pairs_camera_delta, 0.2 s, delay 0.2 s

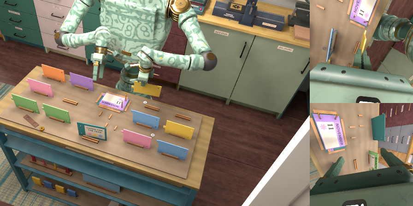R -292 -135 1430, -16 97 21, -6 20 -98, 110. L -60 -102 1425, -12 53 84, 17 -82 54, 3. Base. Camera 1166, 10 -69 -72

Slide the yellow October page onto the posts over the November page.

R: position x=+63 y=+11 z=-9 rotation rx=-3.6 ry=-18.9 rz=-20.3 | L: position x=-98 y=+28 z=-29 rotation rx=+26.4 ry=-14.4 rz=-11.5 grip=-3 | base forward=+0 left=+0 turn_left=+0.0
